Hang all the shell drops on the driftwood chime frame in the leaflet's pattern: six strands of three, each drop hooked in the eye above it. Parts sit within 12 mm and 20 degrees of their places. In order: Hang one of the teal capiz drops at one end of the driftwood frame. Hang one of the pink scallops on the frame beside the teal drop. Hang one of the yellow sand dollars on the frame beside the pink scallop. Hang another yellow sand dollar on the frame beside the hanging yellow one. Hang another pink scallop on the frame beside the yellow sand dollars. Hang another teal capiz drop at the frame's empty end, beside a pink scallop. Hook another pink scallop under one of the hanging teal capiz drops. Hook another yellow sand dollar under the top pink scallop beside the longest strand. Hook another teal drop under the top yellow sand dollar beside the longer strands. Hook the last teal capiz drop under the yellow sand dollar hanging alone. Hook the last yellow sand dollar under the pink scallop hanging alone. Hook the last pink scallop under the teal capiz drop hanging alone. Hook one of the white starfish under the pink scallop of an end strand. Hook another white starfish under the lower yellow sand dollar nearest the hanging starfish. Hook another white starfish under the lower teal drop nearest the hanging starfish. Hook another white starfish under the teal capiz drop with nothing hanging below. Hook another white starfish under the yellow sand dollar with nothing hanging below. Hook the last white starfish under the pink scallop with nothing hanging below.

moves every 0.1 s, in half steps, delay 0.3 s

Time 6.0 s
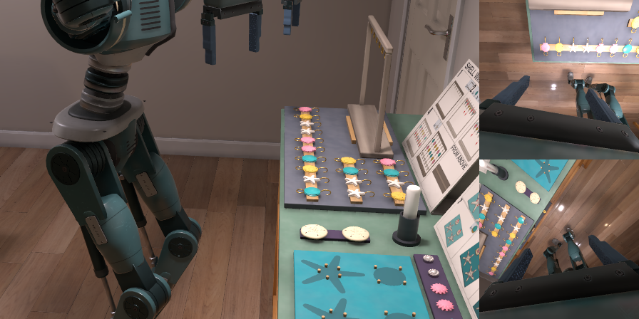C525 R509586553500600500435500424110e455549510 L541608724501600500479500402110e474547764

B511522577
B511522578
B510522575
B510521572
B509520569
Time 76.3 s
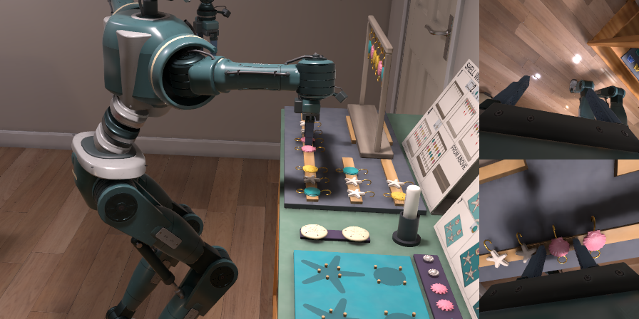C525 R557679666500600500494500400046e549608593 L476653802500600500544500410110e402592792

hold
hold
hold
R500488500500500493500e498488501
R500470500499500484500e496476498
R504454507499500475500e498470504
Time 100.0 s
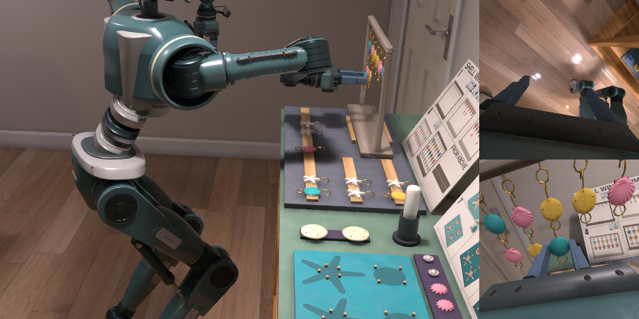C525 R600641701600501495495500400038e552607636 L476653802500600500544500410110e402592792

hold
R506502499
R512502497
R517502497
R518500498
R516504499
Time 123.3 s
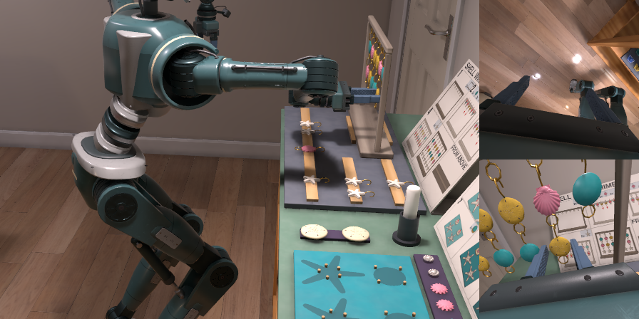C525 R604644671600497495495500400043e553612607 L476653802500600500544500410110e402592792

R468500501500500519500
R454504498500498526500
R451510493501500532500e496484479
R457516487502500537500e494484475
R463522483501500539503
R467526481503500538500
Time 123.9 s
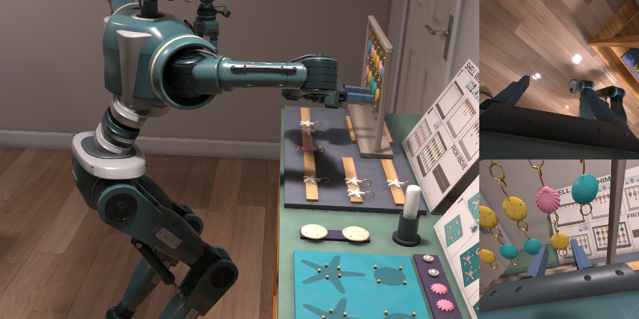C525 R596645671599513496496500400043e552609604 L476653802500600500544500410110e402592792

R467526481503500538500
R467526481500500538500
R465524482500500538500
R464524480502500537500
R464524480503500538500
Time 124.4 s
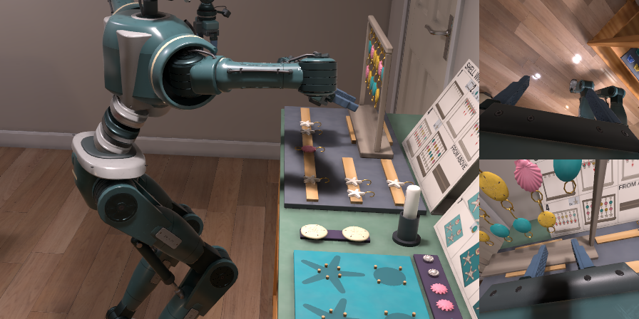C525 R586652666588548496495500400046e550608596 L476653802500600500544500410110e402592792

R464524480503500538503
R464522480502500537500
R464522480500500538500
R462522481501500539500
R462522481503500538500
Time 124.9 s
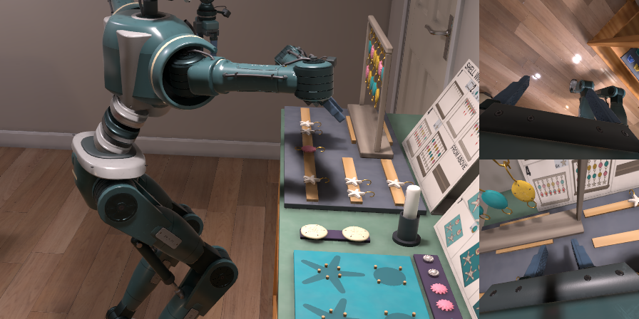C525 R576658661565576497495500400049e547608588 L476653802500600500544500410110e402592792

R462520481502500537500
R462520481502498537503
R462520481502498537500
R462518481500500538500
R463516483502500537500e491502485
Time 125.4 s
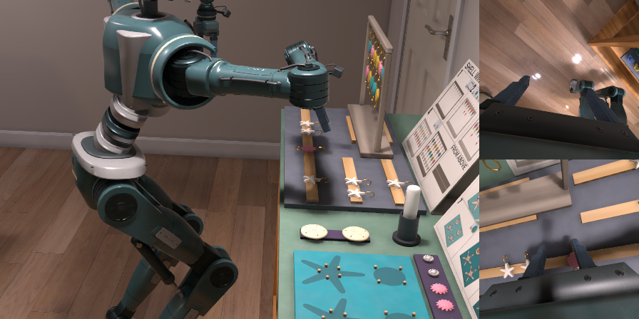C525 R566664655534594498495500400050e544610581 L476653802500600500544500410110e402592792

R472514485502500529500
R481508488501500521500
R490504495
R496502498499500503500
hold
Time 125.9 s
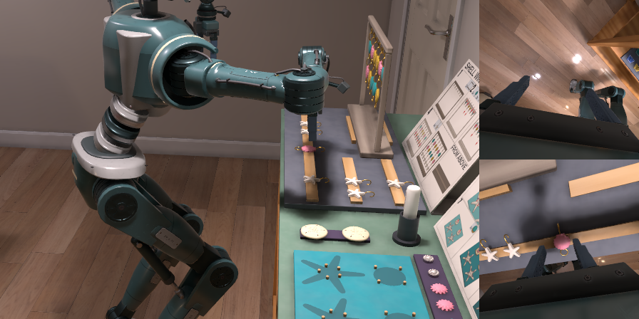C525 R557669651505600500495501400052e541611577 L476653802500600500544500410110e402592792

hold
hold
R500520500500502500500
R501538502
R501538502
R500528500
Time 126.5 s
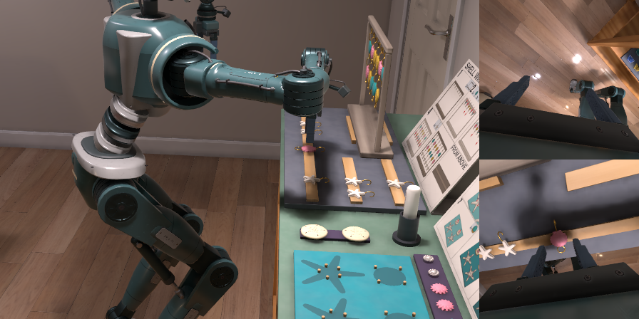C525 R555669650500600500495500400052e541611577 L476653802500600500544500410110e402592792

R500522500
R500516500
R500510500
hold
R500504500500500500478
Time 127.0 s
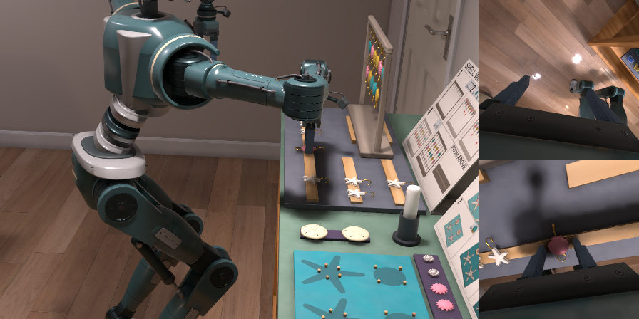C525 R555678650500600500494500400052e542615577 L476653802500600500544500410110e402592792

hold
hold
hold
hold
hold
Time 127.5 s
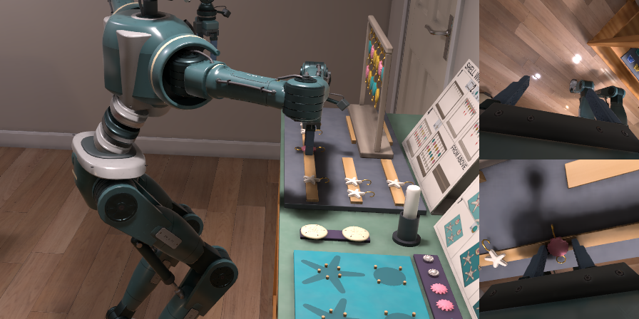C525 R555679650500600499494499400044e542615577 L476653802500600500544500410110e402592792

hold
hold
R501488502500500493500
R501470502500500486500
R504454500499500475500
R510448501499500468500
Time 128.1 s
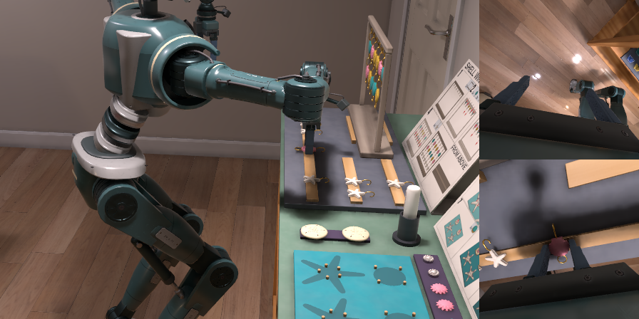C525 R556678650502600500494500400038e542615577 L476653802500600500544500410110e402592792

R521456503499500465500
R531470504498500466500e503484505
R536478506498500466500e506486513
R538478507498500463500
R538478507498500463500
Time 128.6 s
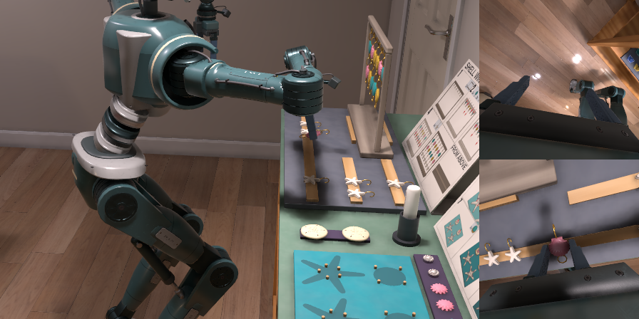C525 R560666651531595499495500400038e541610577 L476653802500600500544500410110e402592792

R536476506498500466500
R538476505499500465500
R538476505498500463500
R535476507497500464500
R536476508498500466500
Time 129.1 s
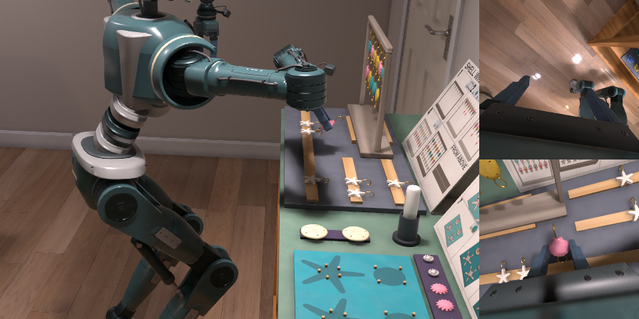C525 R570660653558581497495500400038e543609579 L476653802500600500544500410110e402592792

R535476507499500465500
R535474507499500465500
R535474507498500463500
R535474507498502463500e509500515
R535472507499500465500e507500515
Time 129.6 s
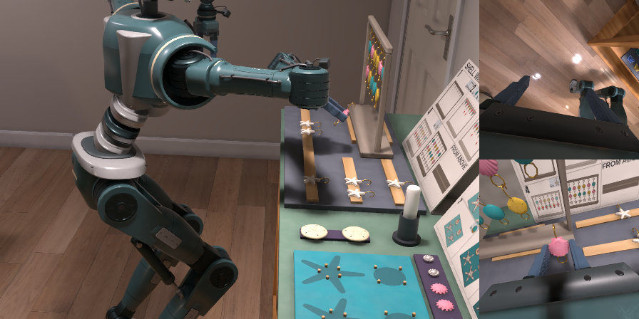C525 R580653654582557496495500400038e545610583 L476653802500600500544500410110e402592792

R535470507499500465500e507500515
R532472506499500465500
R532474506498500466500
R534480505498500466500
R534484502498500471500
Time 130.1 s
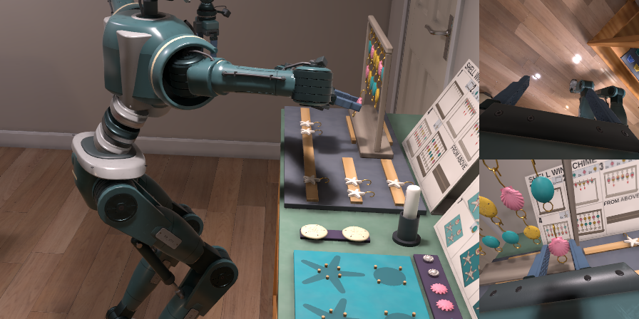C525 R590645656597523495495500400038e547610588 L476653802500600501544500410110e402592792

R531490500499500479500
R525496499501500490500
R514500500501500497500
hold
hold
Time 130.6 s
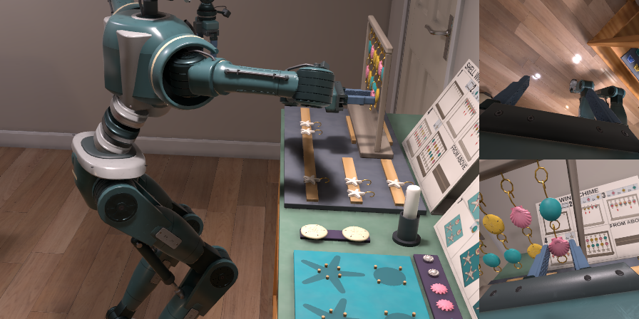C525 R598641657600501495495500400038e548612590 L476653802500600500544500410110e402592792

hold
hold
R507502500
R514502500
R518500498
R518500498
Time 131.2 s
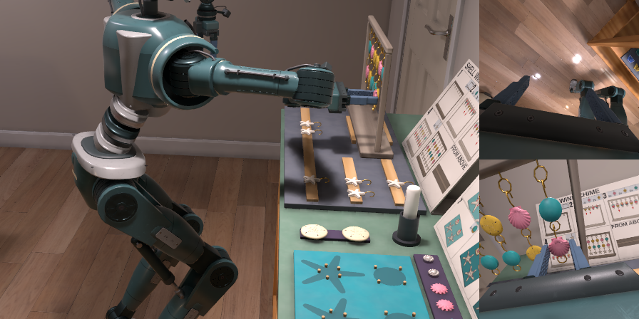C525 R600641657600500495495500400038e548612590 L476653802500600500544500410110e402592792

R514504500
R510508501
R504510500
R500512500
R498512501
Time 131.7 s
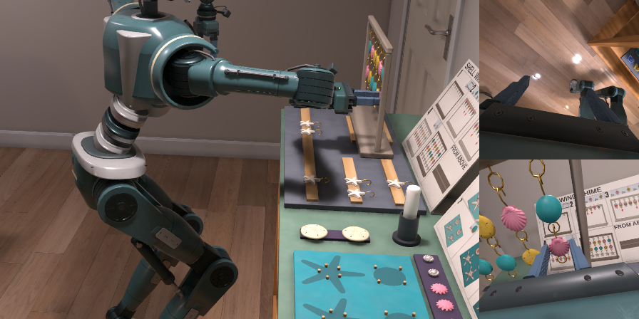C525 R604642657600500495495500400038e548613590 L476653802500600500544500410110e402592792

R500508500
hold
hold
hold
hold
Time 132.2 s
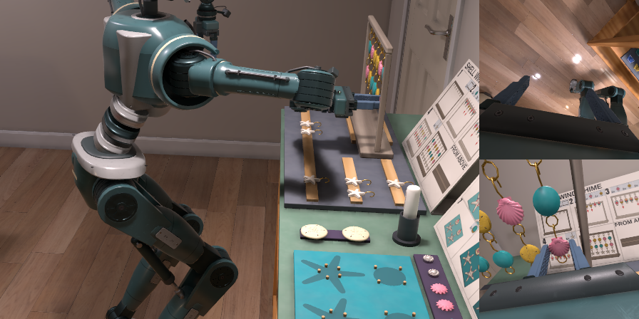C525 R604644657600500495495500400038e549614591 L476653802500600500544500410110e402592792

hold
R500502500500500500510
R500502500500500500506
hold
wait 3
R484500501501500509500
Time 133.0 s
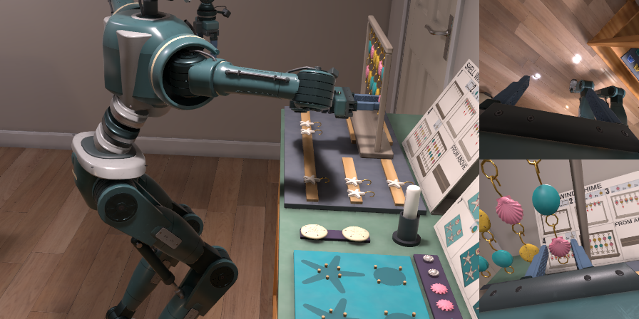C525 R604645657600500495495500400044e549614591 L476653802500600500544500410110e402592792

R469500503500500519500e498482497
R458502507500500526500e499482494
R454508512501500532500e499486503
R461518520502500537500
R470520531502500537503
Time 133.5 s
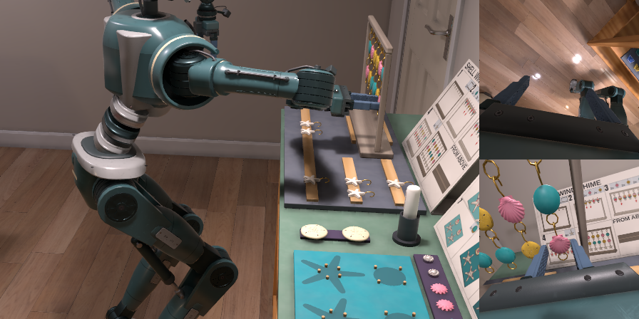C525 R601645657600507495495500400044e548612590 L476653802500600500544500410110e402592792

R473522536502500537500
R472524534502500537500
R472524534502498537500
R472524534502498537500
R472522534502500537500
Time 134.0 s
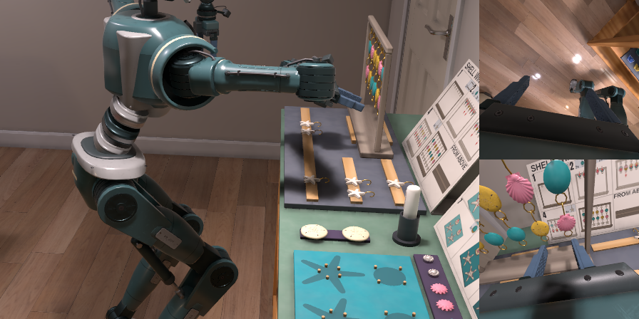C525 R590650665590543495495500400047e550609595 L476653802500600500544500410110e402592792

R472522534502500537503
R472522534502500537500
R469522533502500537503
R467520534502498537500
R470518535502498537500
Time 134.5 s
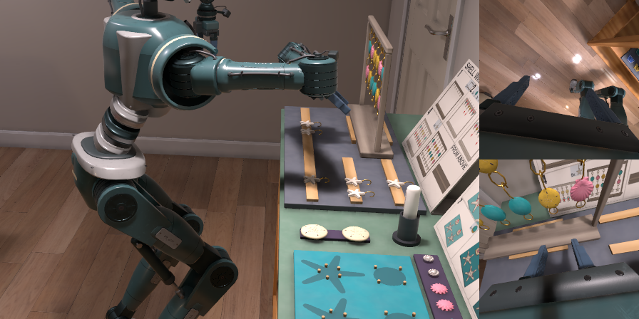C525 R582656674570571497495500400050e552609603 L476653802500600500544500410110e402592792

R470518535502500537500
R469520533502500537500
R469518533502500537500
R467518534502500537503
R469516533502500537500
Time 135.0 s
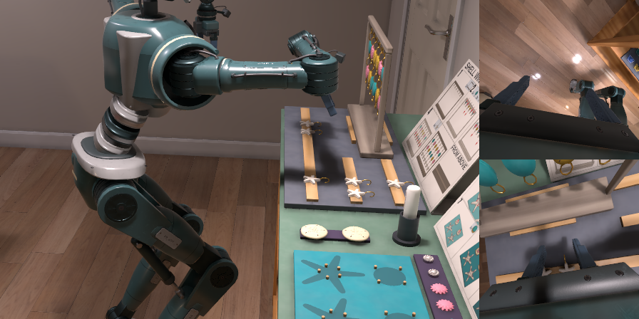C525 R574661683544590498495500400051e553611609 L476653802500600500544500410110e402592792

R469516533503500536500
R469516533503498536500e503514531
R469514533502498534500e501510535
R476510526501500528500
R484506517500500519500
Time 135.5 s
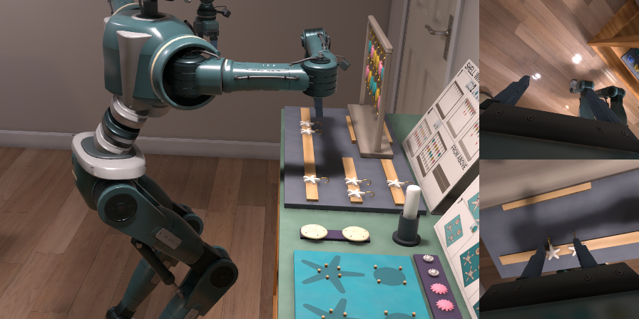C525 R565667693507600500495500400054e554616620 L476653802500600500544500410110e402592792

R492502510501500509500
hold
hold
hold
hold
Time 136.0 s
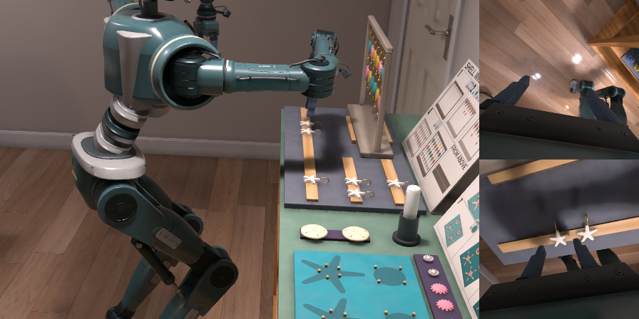C525 R560669698488599501495500400054e554618624 L476653802500600500544500410110e402592792

R500520500
R500540500500502500500
R503540501
R503528501
R500520500
R500516500
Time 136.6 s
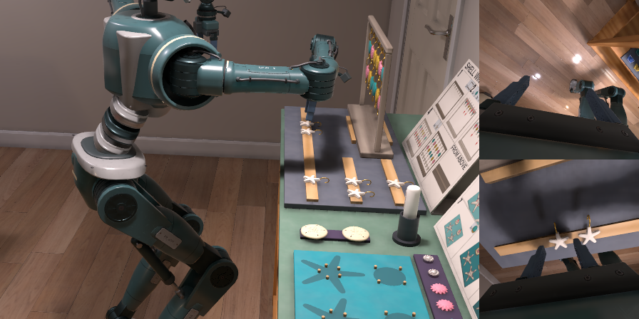C525 R560674698488599501494500400054e554621624 L476653802500600500544500410110e402592792

R500510500
hold
R500502500500500500482
hold
hold
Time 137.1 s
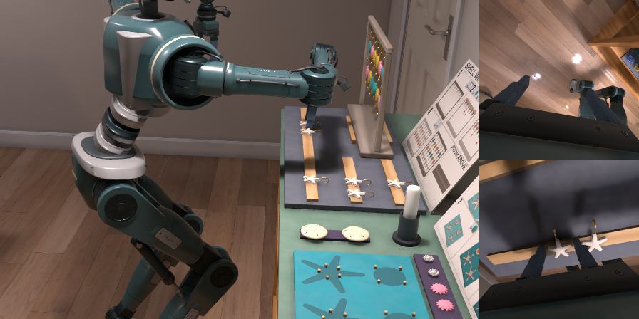C525 R560679698488599501494500400054e554623624 L476653802500600500544500410110e402592792

hold
hold
R498502501501500502492
hold
hold
R500486500500500493500
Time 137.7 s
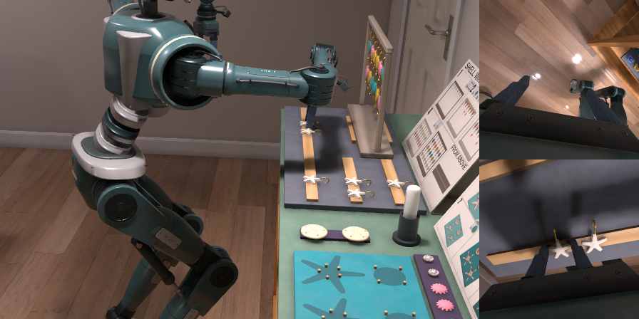C525 R560679698488599501494500400043e554623624 L476653802500600500544500410110e402592792

R500468500499500484500
R504456502499500475500
R511454507499500468500
R522466517498500466500
R529482524497500464500
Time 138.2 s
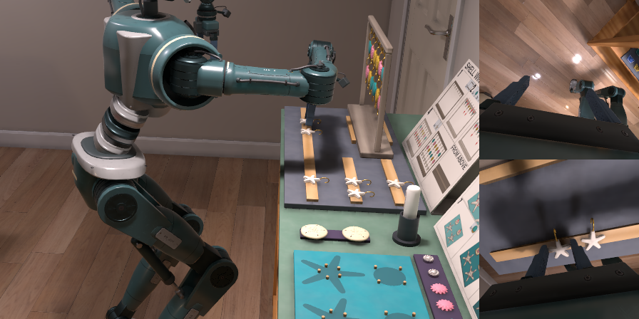C525 R560674698496600500495500400043e554619624 L476653802500600500544500410110e402592792

R534492528498500463500
R534496528499500465500e495480534
R536496527499500465500
R537494529498500463500
R537494529499500465500
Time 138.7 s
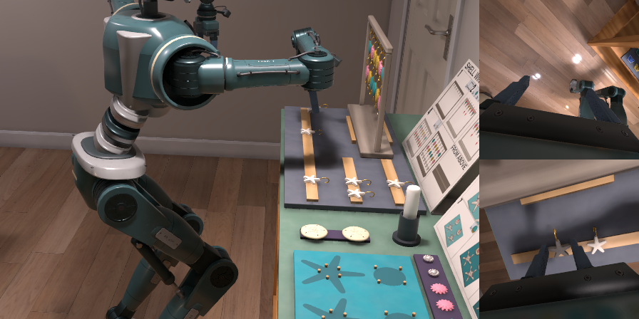C525 R567668703526597499495500400043e553613629 L476653802500600500544500410110e402592792

R537494529499500465500
R534492528498500463500
R534492528498502463500
R534492528499500465500
R534492528498500466500
